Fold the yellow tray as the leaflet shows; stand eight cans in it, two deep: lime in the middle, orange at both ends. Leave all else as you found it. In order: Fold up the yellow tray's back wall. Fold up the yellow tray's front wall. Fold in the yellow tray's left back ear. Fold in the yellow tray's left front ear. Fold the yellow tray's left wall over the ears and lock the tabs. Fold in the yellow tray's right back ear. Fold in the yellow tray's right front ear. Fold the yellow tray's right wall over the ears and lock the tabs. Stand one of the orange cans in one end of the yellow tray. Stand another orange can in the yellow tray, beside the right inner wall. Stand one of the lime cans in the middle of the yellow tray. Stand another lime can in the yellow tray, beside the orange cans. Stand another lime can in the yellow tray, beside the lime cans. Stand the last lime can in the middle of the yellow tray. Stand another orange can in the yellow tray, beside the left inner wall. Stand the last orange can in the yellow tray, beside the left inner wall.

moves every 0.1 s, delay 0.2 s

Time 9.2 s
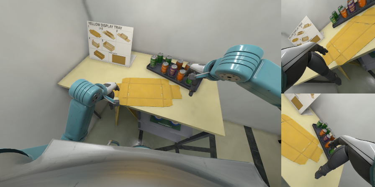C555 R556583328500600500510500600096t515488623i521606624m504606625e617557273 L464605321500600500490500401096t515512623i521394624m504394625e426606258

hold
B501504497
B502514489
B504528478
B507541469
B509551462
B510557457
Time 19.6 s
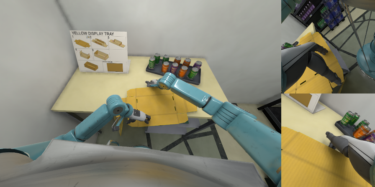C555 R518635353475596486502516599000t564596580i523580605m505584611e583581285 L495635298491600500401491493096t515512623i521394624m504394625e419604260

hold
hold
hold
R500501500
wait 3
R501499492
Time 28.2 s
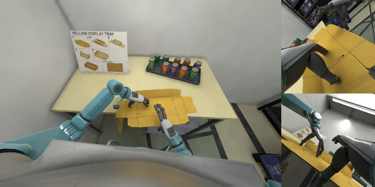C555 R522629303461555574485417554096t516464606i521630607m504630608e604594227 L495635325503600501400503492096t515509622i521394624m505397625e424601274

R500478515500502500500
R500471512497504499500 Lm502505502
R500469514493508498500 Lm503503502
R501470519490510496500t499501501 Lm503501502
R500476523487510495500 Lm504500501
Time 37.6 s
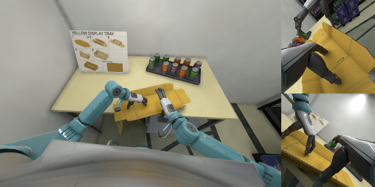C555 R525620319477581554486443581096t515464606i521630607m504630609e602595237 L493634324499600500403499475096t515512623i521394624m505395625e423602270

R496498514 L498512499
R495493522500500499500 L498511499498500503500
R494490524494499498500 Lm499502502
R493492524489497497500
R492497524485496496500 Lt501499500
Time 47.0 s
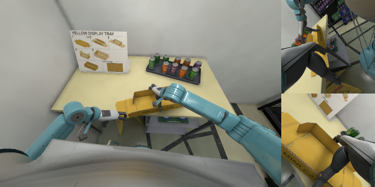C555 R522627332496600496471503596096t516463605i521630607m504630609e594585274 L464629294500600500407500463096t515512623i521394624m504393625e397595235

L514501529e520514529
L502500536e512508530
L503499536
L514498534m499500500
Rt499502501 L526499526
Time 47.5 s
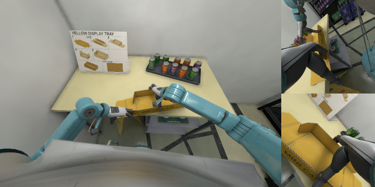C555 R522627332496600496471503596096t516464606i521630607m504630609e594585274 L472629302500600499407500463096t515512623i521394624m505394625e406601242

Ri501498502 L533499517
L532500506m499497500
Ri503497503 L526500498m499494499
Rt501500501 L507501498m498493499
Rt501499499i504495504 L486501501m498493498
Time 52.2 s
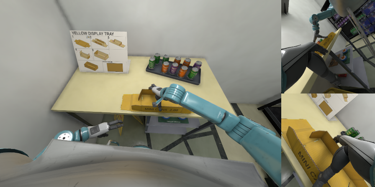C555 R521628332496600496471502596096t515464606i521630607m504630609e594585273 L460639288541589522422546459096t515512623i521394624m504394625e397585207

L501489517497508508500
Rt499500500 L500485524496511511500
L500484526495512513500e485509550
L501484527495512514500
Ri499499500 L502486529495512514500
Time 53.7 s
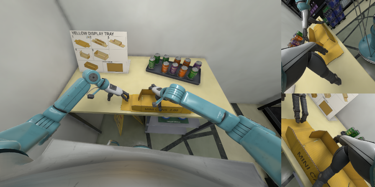C555 R521628332496600496471502596096t515463606i521630607m504630609e594585273 L462630333493600499400493495096t515512623i521394624m504394625e403590277

R502501500499501500500i500498501 L498509494500498500500
R503501499498502500500t500500499 L497503487500496500500
R504501498498504499500 L495503482500495501500
R505502498497505499500 L495502481500495501500
R505502498497505499500t500501501 L496502480499495501500m500502501
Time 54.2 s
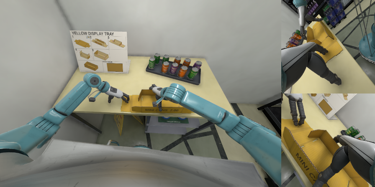C555 R522628332496600494473504596096t515463605i521630607m504630609e594585273 L462634331494600500401494492096t515512623i521394624m504392624e403592275

R505502498497505499500 L496502481499495501500m500503501
R504501498497504499500 L496502482499495501500m500504502
R503501499498503500500t499502501 L496502483499496501500
L497502489m500505502
Lm500506501
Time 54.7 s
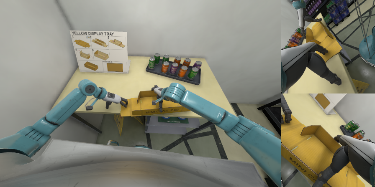C555 R525628330497599489481510598096t516463605i521630607m504630609e594586273 L460634322494600499402494483096t515512623i521394624m504391625e397592265

Rt499502502i499499501
Lm501507501
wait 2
R500502500 Lm501506501
R500504499502500500500
R501505498
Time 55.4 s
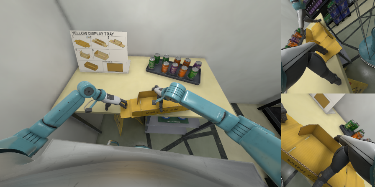C555 R525628330497599489482510598096t515464606i521630607m504630609e594586273 L460634320494600499402494482096t515512623i521394624m504393625e396592263

R501504496 Lm500506502
R501504495 L501498496500498500500
R501504495 L504492492501496497500
R501504496 L508488483501496495500
Ri500498501 L510489471500497496500m500497499
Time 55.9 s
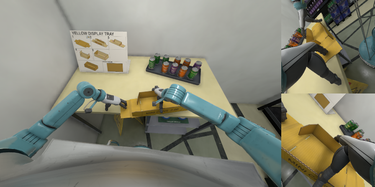C555 R525629329497599490482509598096t515463606i521630607m504630609e594586272 L460633319495600499402495481096t515512623i521394624m504398626e396592262

Rt500502502 L511493462m500495498e494502473
L511497458e495502471
Ri500498502 L516498462e501504476
L523499471e510509486
L526499483
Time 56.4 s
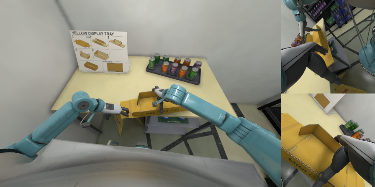C555 R525629329497599490482509598096t515464606i521630606m504630609e594586272 L466629302500600500403500477096t515512623i521394624m504394625e393592251

Ri500497502 L523500495
L515500502
Rt500501501 L507500502
hold
hold
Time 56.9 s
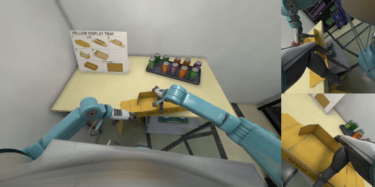C555 R525629329497599490482509598096t515464606i521630607m504630609e594586272 L476629296500600500403499477096t515512623i521394624m504394625e400597249

L500500501
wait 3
Ri501498501
hold
Rt500501500
hold
hold
R500504498
Ri500499502 L500500500
Rt500502502
Ri499499502
hold
Rt500502502
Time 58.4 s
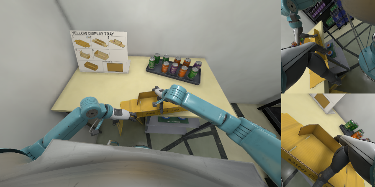C555 R525628328497599490482509598096t515463606i521631607m504630609e595586272 L477629296500600499403500477096t515512623i521394624m504394625e400597249

hold
Ri499497502
hold
Rt500502501i500496501
Ri500496501
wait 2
R500504497i500499502 L499500502
R501504496 L498501505
R501504494 L497501506
R501504494i500499501 L498500505501499500500
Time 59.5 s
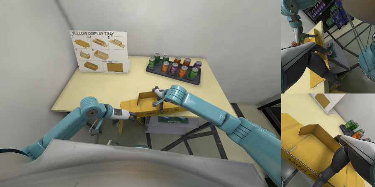C555 R525629328497599490482509598096t515463606i521629607m504630609e595586272 L476629297500600499403500477096t515512623i521394624m504394625e400597249

Rt500503502 L499500503
hold
hold
Rt500503503
Lm499500501
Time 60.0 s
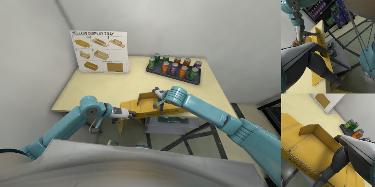C555 R525629327497599490482509598096t515463606i521630607m504630609e595586271 L476629299500600500403500476096t515512623i521394624m505394625e400597250

Ri500498502
R500503500 L500494500
R500502502 L500483499
R500501505501499500500i500497502 L503471502
R500501508500498500500 L509462508
R499501509500498501500 L519467519499500500500
R499501509500498501500e500495505 L529484530
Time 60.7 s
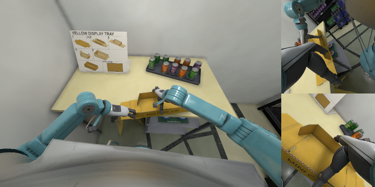C555 R526628328497599490481509598096t516464607i521629608m504630609e595586271 L476620299500600500403500476096t515512623i521394624m504394626e400597253

R500501508500498500500i500499500e500495506 L535498538
R500501508500497500500t499502501 L537502540
R499501506 L534510536
R499501504 L528523530501500501500
Ri499500500 L518535519e518505500
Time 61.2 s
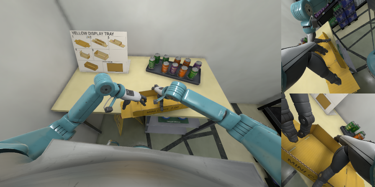C555 R525628332497599489477510597096t515464606i521629607m504630609e595584274 L492615316499600499403499476096t515512623i521394624m504394626e416599273

L508540509
L501537501
Rt500502501 L499528500
Rt501502501 L499520500
R500501500i501500501 L500517500
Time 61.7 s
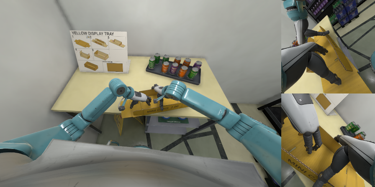C555 R525628333497599489477510597096t514464606i521629607m504630609e594584275 L499632323498600500403498476096t515512623i521394624m504394626e424600274

L499514499
Lm500499500
hold
Rt501501502 Lm500498501
hold
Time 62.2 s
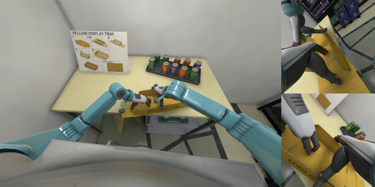C555 R525628333497599489477510597096t515464606i521631607m504630609e594584275 L499635324502600502403502476096t515512623i521394624m504394624e423601272

hold
R500500499500502500500 Lm500498502
R501499498499503500500t501501501i501498501
R502499497
R503499496t502501500 Lm500498502
R504500496 L498511499497501504500m499498502
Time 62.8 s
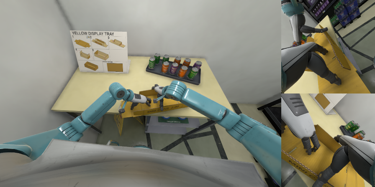C555 R526628332497599489479510597096t515464607i522630607m504630609e594584275 L499635323502600502403503476096t515512623i521394624m504394625e423601272

R503501498t501501500 Lt500500499
R501503499
R500504500501500500500i500498501 Lt501500499m499501501
R500505500t499501501 Lt501499500
R500506500501500500500i500498501 Lt501498501m499502501
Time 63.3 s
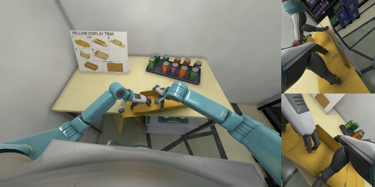C555 R527628331497599489480510597096t516464606i522630607m504630609e596584274 L499635324502600502403503477096t515511622i521394624m505391625e423601272

Lt501496501
Ri500498502 Lm499503501
hold
Lt502497501m499504502
Lm499505502
Lm499506502
Rt499502502 Lm499506502
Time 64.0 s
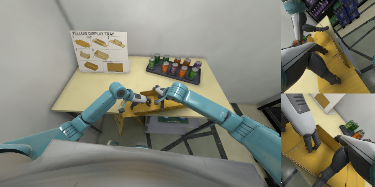C555 R527628331496599490480509597096t515463606i521630606m504630609e596585273 L499635324502600501403502477096t515511622i521394624m504391625e423601273

Lm499507502
hold
Rt499502502 Lm499507502
Lm499508502
Ri501497503
hold
Lm499509503
hold
R501506500
Lm499510502
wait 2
Lm499510502
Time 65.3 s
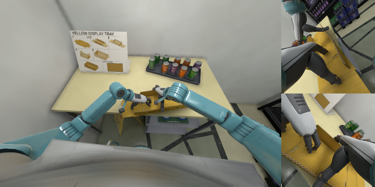C555 R526628331496599490480509597096t515464606i521630607m504630609e596585273 L499635324502600501403502478096t515511622i521394624m504392625e423601273

Ri501497501 Lm499511502
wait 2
Ri500498501
Lm500512503
hold
Rt499502501 L497509498
L496501498
Ri500499501 L496489498m500512502
L494471498t500501500
Rt499503502 L493457496t499503500m500498499
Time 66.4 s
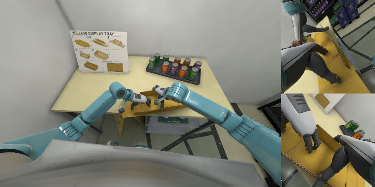C555 R526628330496599489480510597096t515463606i522629607m504630609e595585273 L499634323501600500403501477096t517509623i521394624m504398627e423601272

L486459486500499501500t499504500m500491498
Ri500499502 L478469474500498500500t499502500m500491498e482500489
Rt499503503 L472482463t499501500m500494499e474503475
L470494459499498500500
L470503458499498500500
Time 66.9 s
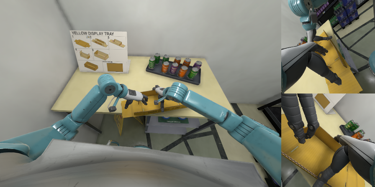C555 R526628330496599489480510597096t515463605i521630607m504630609e596584273 L491616315500600501403500475096t516512623i521394624m504396625e418599274

L473510462499498500500
Rt499503502 L483526476
L494538492500500500500
Ri499497502 L498531510500503500500
L498516522500506500500
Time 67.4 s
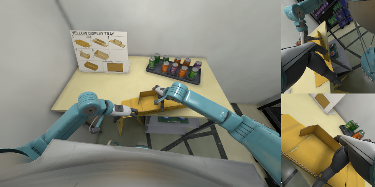C555 R526628331496599489480510597096t515463606i521631607m504630609e596584273 L479623297500600500404500473096t515512623i521394624m504394625e402598254

L500505529500511500500
L503501530500515500500m500499500e511497534
L508499530500517500500e516497537
L512499528500518500500e519496537
L516499525500518500500e522496536
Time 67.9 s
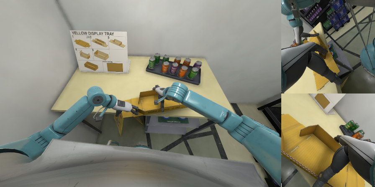C555 R526628331496599490480509597096t515463606i520630607m504630609e596585273 L479629309500600500400500491096t515512623i521394624m504395626e403597261

Ri501497501 L519500521500517500500m500498499
L523500514
L525499508500501500500
L524500501500491500500
L521500496500485500500
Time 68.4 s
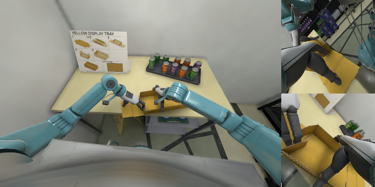C555 R526628331496599489480510597096t515463606i521629607m504630609e596585273 L489629320500600500401500516096t515512623i521394624m504394625e414595278

Ri500499501 L519500491500483500500
L514500490500485500500
Rt501503502 L498501495500489500500i500498499m500501500
L480501500500493499500
Ri500499502 L465502501501493498500i501498499
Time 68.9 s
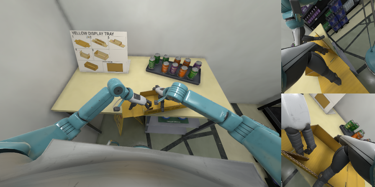C555 R526628331496599489480510597096t515463606i521629607m504630609e595585273 L498628317500600499400500492096t515512623i521395625m504393625e421599276

L457504498501492496500
Rt500504503 L457507490502490491500i501500500e459496456
L461509482503490487500i500501501e460493444
L470511474504492485500e464489439
L477512470505494484500e470485441
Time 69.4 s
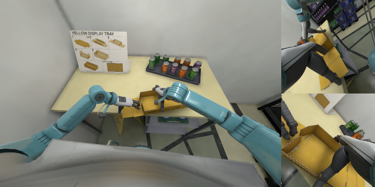C555 R526628331496599489479510597096t515463605i521630607m504630609e596584273 L479630314510600502403510476096t515512623i522393624m504394625e405598262

L482514467505494483500
L485515465505495484500
L488514469505495486500
Ri501497502 L490512476504496489500
L494507487502497494500
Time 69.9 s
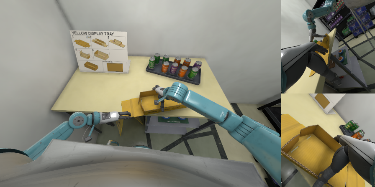C555 R527628331496599489479510597096t515463606i521631607m504630609e596585273 L470637298537592513414539469096t515512623i522394624m504394625e390589232

hold
Ri500497501
Rt501504503
hold
L500507499501500497500t500496501i500504501m500505500
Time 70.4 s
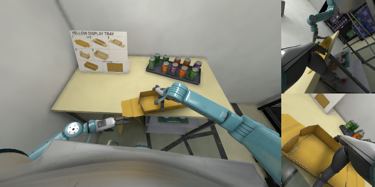C555 R527628331496599489480510597096t515463606i522629607m504630609e596585273 L468639293543588517418547467096t515512623i522394624m504394625e389586223

Ri500499501 L498519498503498493500t500493502i499508502m500504501
L497530498505496488500t500499500i500503501
L496536498507495485500t500499500m500502500
Ri500499501 L496532504507496486500
L496521514506497490500
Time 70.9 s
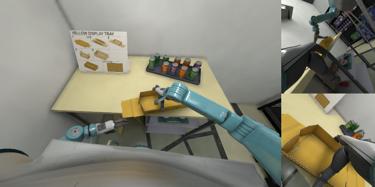C555 R527628331496599489479510597096t515463606i521629607m504630609e596584273 L467647293554581523426558466095t515508624i521399626m504398626e396590219

Rt500504503 L496507520503499494500
L497493518501500497500
L499482513
Ri500499502 L501475508m499499500
L504472504t500495500i500505500m499504500
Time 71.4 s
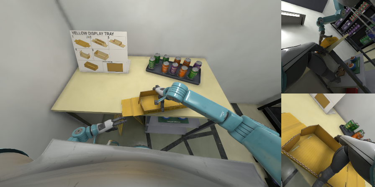C555 R527628331496599489480510597096t516463606i521630607m504630609e596584273 L466652300564571531437571469094t515508624i521398625m505399625e409599221

Rt499504503 L506472505499500502500e483490499
Ri502496503 L508472507499501503500e480490506
Rt498504503i502495504 L510473509498502504500t500494501i500502500m499502500
Ri503495504 L511473511497502505500t500486501i500508501m499504500
Rt498504503i503495504 L512474513497503506500t501475500i499515501m500508500
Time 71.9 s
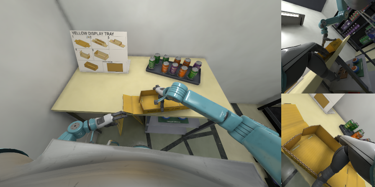C555 R527628331496599489481510598096t517463606i520632606m504630609e595585273 L468638303561573529433568469084t515503624i521403626m505405625e401595222

Rt498504503 L513475514497504506500t501467497i499521500m500511499
Rt497504503 L514476516497504507500t501473496i499519499m500511499
L515478516497505507500t500484496i500514497m500511499
Ri502496502 L516479516497505507500t499519501i501493499m499499501
L517481517496505507500
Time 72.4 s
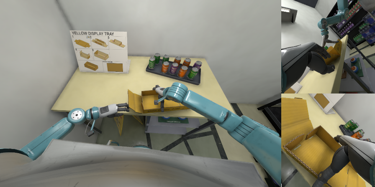C555 R527628331496599490480509598096t515464606i521630607m504630609e596585273 L475625310553582522424558470030t516468622i520426626m505419624e389589236

Ri501496502 L518483518496504508500m499493501
L520485518497504508500t500505501i500499501m500499501
Ri500498501 L522486517498505508500i500501500
L522488516498505508500t500498500i500502500
Ri500499501 L521490514498504508500m500501500
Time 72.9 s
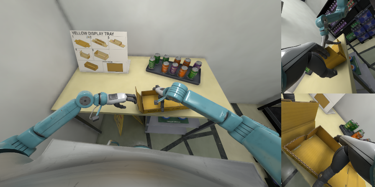C555 R527628331496599489480510598096t515464606i522628608m504630609e596585273 L484616318543589513414545475055t515488624i521418626m504418626e391590256

L516493510498503506500
hold
Rt499503502i501499501 L502499501
Lm500499499
hold
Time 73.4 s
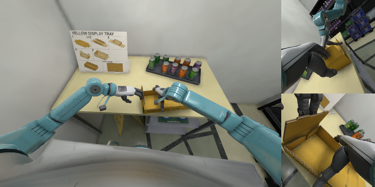C555 R526628331496599489480510597096t515464606i521629607m504630609e595585273 L491612323534594508409535478052t515486624i521420625m504420626e400591271

R501504500501500500500i500499501 L501501501500501500500
R502504500502501500500 L508503503500504499500
R502504500503502500500 L515505506500507498500
R502504501503502500500t500503502 L518509506500508499500m500499500
R502504501503502500500 L516513505500506499500
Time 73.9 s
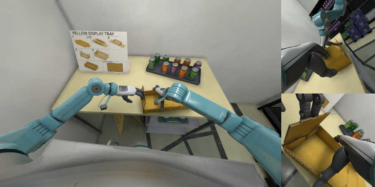C555 R527628331496599490481509598096t514464606i522630607m504630609e596585273 L493613324536593507409536482052t515486624i521420625m504420625e401592272

Ri500499501 L510517503500503500500m500499501
R501504500 L504520502
Rt502503502 L500519500i500499500
L499516500m500501500
L503510500
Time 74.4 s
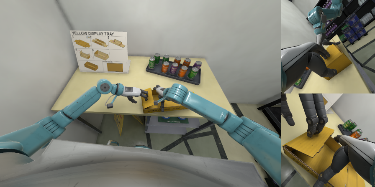C555 R527628331496600492483507598096t514464606i522630607m504630609e596585272 L499620326538593504408538489053t515486624i521420625m504418625e407594275

L508504501m500504499
Ri499499500 L507503501m500504500
Rt502504503
hold
Lm500498502
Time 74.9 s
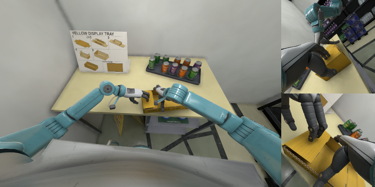C555 R527628331496600492483507598096t514463605i522629607m504630609e596585272 L501622326538592505408538489051t515486624i521420625m504422624e409595275

hold
R500503501t502504504 L501503500
R501503502503501501500 L502502501m501497502
R501502502503502501500i499500501 L504501501500501501500
R501502502503502500500t502504503i500501500 L505500501m500497501
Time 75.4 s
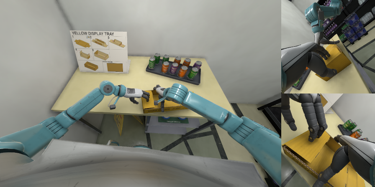C555 R527628331496600492483507598096t515463606i521629607m504630609e596585272 L501622326538593505408538489051t515486624i521420625m504421625e409595275

L505500501
L504500501
L505502501499500501500t500498500i500501500m500502499
L507507501499500502500t500493500i500504500m500504499
Ri500499500 L508511501499500504500t501485498i500509499m500506498
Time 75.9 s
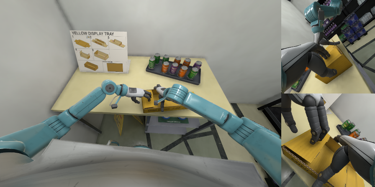C555 R527628332496600494485505599096t516464606i521631607m504630609e596585272 L503621326537593505408537490052t515486624i521420625m504419626e411595277

Rt500504502 L507513501500500506500t501476495i499516497m500509498
L504512501499500507500t502477494i499516497m500509498
Ri501498501 L502511500499500508500t501488498i500508499m500504500
L502510500499500507500t501498501i500503501m500502501
Ri501498502 Lt500508502i500498501m500498501
